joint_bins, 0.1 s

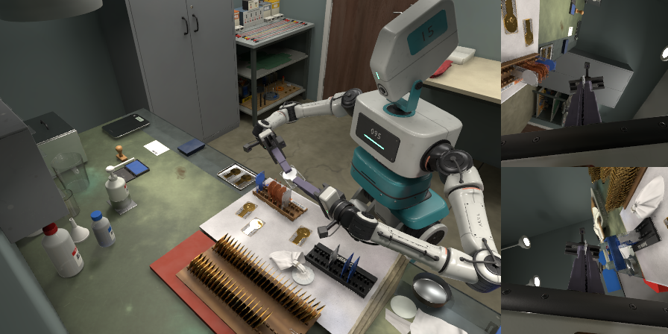R joints 50 52 -47 107 140 -45 49, 463 -33 246, 9 99 -4, -42 0 -91, 1. L joints 57 58 -57 113 141 -34 51, 462 34 246, 19 -98 -9, 42 0 91, 1. Torso joints 251. Base. Camera 914 750 942, -30 -74 -60, -92 40 -3

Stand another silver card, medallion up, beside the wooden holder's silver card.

128 128 128 128 128 128 128 0 126 128 129 128 129 128 125 31 128 128 128 128
